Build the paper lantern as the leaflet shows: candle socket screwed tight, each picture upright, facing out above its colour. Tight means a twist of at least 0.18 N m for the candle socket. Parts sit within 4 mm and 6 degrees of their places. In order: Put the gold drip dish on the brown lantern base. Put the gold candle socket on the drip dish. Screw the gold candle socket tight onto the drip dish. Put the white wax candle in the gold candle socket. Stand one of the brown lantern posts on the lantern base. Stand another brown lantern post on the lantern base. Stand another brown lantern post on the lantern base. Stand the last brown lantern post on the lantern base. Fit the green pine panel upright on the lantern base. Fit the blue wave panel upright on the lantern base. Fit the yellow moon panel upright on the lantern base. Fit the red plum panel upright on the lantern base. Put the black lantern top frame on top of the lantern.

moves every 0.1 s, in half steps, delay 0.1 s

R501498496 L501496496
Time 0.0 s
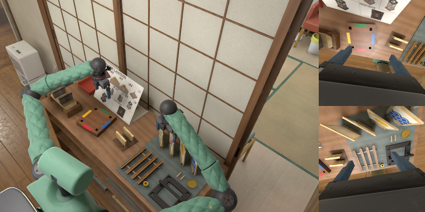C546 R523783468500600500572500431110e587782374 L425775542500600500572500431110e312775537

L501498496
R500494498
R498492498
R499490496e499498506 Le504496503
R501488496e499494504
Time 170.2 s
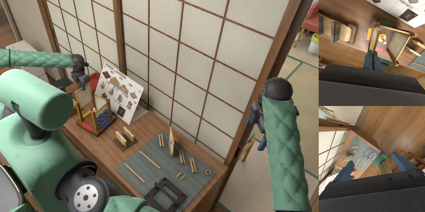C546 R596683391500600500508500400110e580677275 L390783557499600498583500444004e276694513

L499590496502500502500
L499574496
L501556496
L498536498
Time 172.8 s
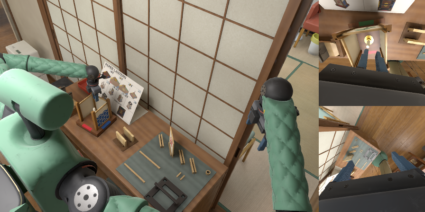C546 R596683391500600500508500400110e580677275 L412792546498600499555500417022e292707526

L575482463500536500500
L577486463500536500500e576530542
L577490463500538498500
L577492463502538498500
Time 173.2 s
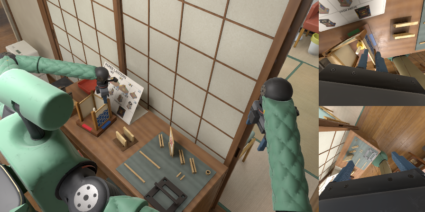C546 R596683390500600500508500400110e580677275 L429788538498600500530500405022e305713533

L573494461500536500500
L575496461500538500500
L575500463500538498500
L575504461500536498500
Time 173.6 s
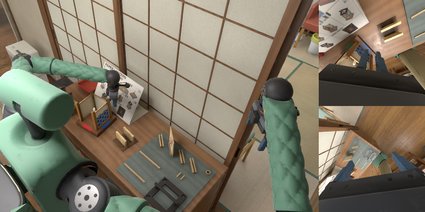C546 R596683390500600500508500400110e580677275 L446787530499600501501501400022e321720540

L575504463500536498500
L575506463500538498500e594524519
L577508461500538498500e597520517
L577508461502538498500
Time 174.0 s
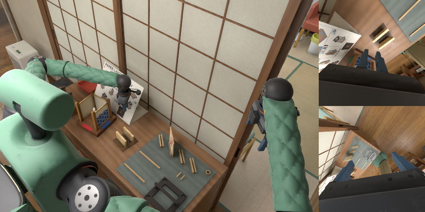C546 R596683390500600500508500400110e580677275 L463789522500600501473501404022e339725544

L575508463502536498500
L575508463500536498500
L572510465500536500500
L572510465500538500500
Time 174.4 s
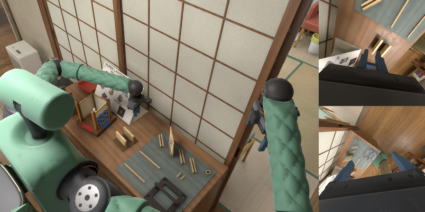C546 R596683390499600500508500400110e580677275 L481791513501600501447502415022e358730547

L575510463500538498500
L575510463500538498500e596510495
L575510463500536498500e594508492
L572512465500536498500e591510488
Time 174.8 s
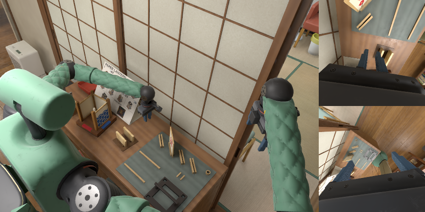C546 R596683390499600500508500400110e580677275 L498794505501600501425501434022e377733546

L573514463500538498500
L575514463500538498500
L573514463500536498500
L573512463500536498500
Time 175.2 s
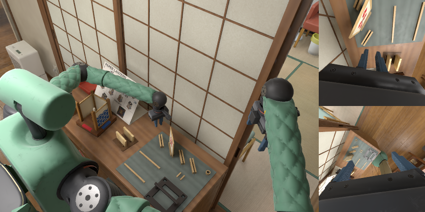C546 R596683390499600500508500400110e580677275 L514798497502600501409502458022e396735543

L568512466500534498500
L557510470500530498500
L544508478500524498500
L526508486500514498500
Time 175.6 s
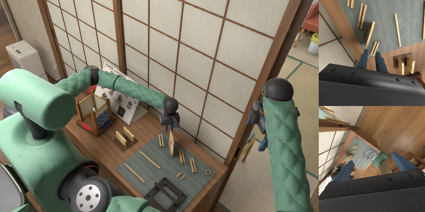C546 R596683390499600500508500400110e580677275 L530801490502600500402502482022e411736539

L509510493500506498500
L500506498e517500495
L498500500e515496496
Le513502494
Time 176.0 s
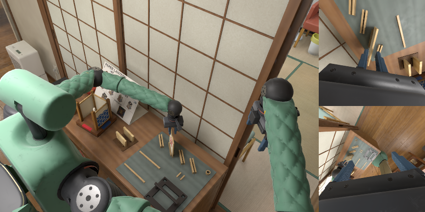C546 R596683390500600500508500400110e580677275 L534803488503600500401503489022e416737537

hold
hold
hold
L496498501
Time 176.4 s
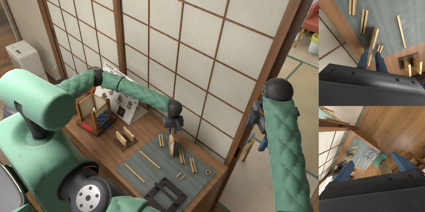C546 R596683390499600500508500400110e580677275 L534803488503600500401503489022e416736537

L493498503
hold
hold
hold
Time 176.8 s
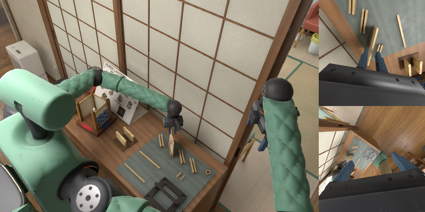C546 R596683390500600500508500400110e580677275 L534803488503600500401503489022e415736537

L498508500
L498520500
L498532498
L498538500502500500500
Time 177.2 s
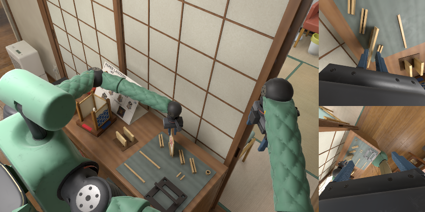C546 R596683390499600500508500400110e580677275 L534807488503600500401503489022e415738537

L498532500
L498518500500500500500
L498506500
hold
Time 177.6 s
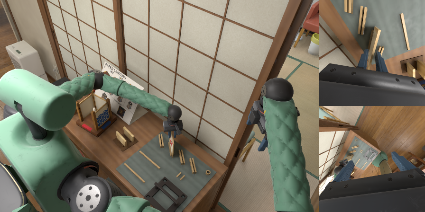C546 R596683390499600500508500400110e580677275 L534813488502600501401503489022e416741535

hold
L496496499500500500478
hold
L498498500
hold
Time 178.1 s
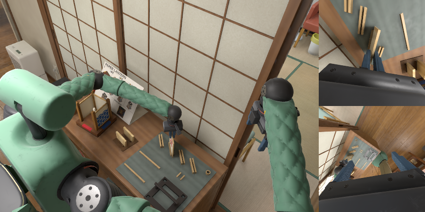C546 R596683390500600500508500400110e580677275 L534813488502600501401502489004e416741535

hold
hold
L496490499
L496476499
L488458502500498500500
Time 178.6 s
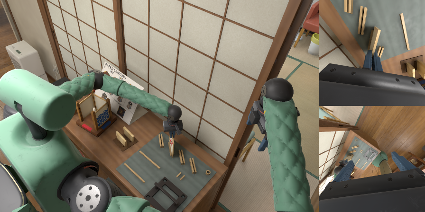C546 R596683390499600500508500400110e580677275 L534812488502600501401503489004e416741535

L470442508500496500500
L445438516500490502500
L421440524500486502500
L406444530500482500500e424470531
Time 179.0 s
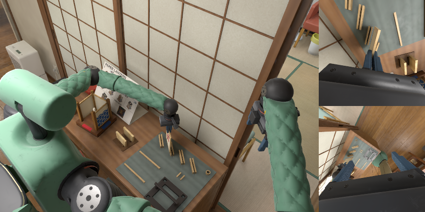C546 R596683390499600500508500400110e580677275 L526801491502600501401503484004e410736539

L404446530498482500500
L402446529498482502500
L404448530500482502500
L402448529500482502500
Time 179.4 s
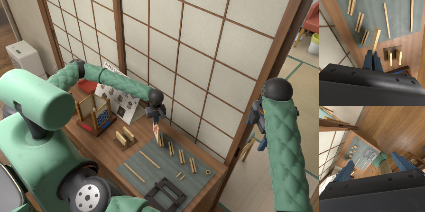C546 R596683390500600500508500400110e580677275 L506789497503600501404503471004e390730546

L402448531500482502500
L402450531500484502500
L402452529500484502500
L400452531500482502500e405468501
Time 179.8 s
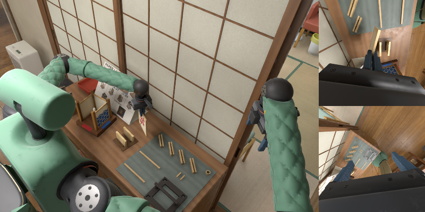C546 R596683390499600500508500400110e580677275 L485779504502600501409502459004e369724548

L402454529498482502500e405464497
L402454529498482502500
L400454531500482502500
L402456531500482502500
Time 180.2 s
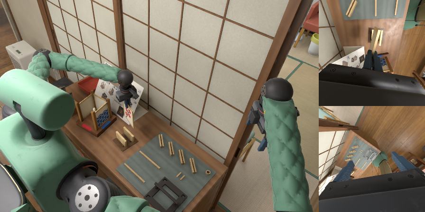C546 R596683390499600500508500400110e580677275 L464769510501600501415501447004e345716548

L400458533500482500500
L398464531500482500500
L398468531500482502500
L396474532500482502500
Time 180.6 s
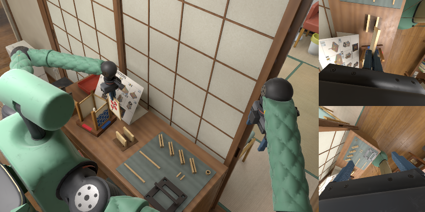C546 R596683390499600500508500400110e580677275 L442760517501600501424501435004e320709541

L396478532500482502500
L394484532498482502500
L394490532500482500500
L396496530500484500500
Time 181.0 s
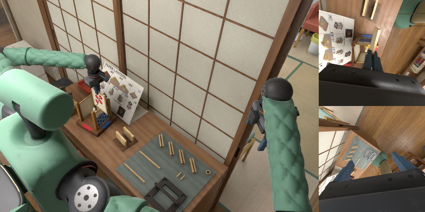C546 R596683390500600500508500400110e580677275 L420757524500600500433500426004e296702529

L398498531500484502500
L411500527500486502500
L428500521500488500500
L451504515500492500500
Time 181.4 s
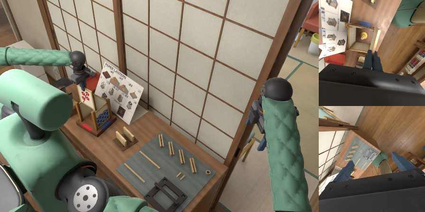C546 R596683390500600500508500400110e580677275 L399757531500600500442500419004e276694513

L477512507
L492512501
hold
hold
